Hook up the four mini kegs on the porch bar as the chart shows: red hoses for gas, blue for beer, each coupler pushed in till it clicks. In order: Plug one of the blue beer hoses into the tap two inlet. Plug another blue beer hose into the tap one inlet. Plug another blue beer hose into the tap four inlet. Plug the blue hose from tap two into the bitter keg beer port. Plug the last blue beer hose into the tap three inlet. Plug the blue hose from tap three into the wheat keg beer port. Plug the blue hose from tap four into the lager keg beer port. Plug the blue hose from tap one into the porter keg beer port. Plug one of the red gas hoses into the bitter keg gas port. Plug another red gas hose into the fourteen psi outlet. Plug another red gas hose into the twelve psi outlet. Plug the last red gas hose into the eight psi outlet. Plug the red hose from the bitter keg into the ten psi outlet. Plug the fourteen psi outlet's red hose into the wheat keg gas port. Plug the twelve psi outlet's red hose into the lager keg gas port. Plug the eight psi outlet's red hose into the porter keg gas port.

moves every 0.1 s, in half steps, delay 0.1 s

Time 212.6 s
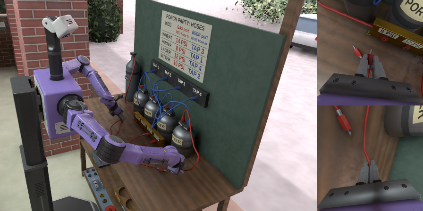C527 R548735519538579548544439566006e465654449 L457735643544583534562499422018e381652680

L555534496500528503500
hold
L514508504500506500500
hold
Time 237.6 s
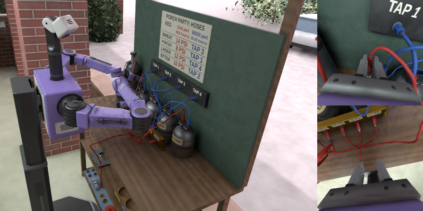C527 R464698581513599507543500410038e490649500 L485682699581537545549499413018e359643684

R377572492497520511500 L500538500499500501500
R385582501497518511500 L503540500496500504500
R393592510497516508503 L504542502494500508500
R400600517497514508500 L506546500491500514500
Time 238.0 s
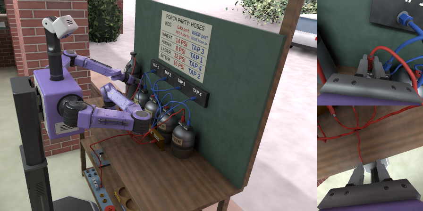C527 R445710580508600504533501406039e490658509 L485687700581537545549499413018e360645684

R405604523497514508500 L507544502491500516500
R407606524498512510500 L504542502492500509500
R408606526498512510500 L503540500497500503500
R409606527498512510500e449588554 L500540500499500496500
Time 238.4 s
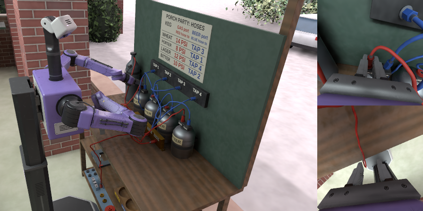C527 R430726583504600501526500403041e486670520 L485689700580540545549500413018e362644684

R415602528498512507500 L500528500502500493500
R438574521500510506500 L500512500
R465544512 L501496499
R488518508 L501492499
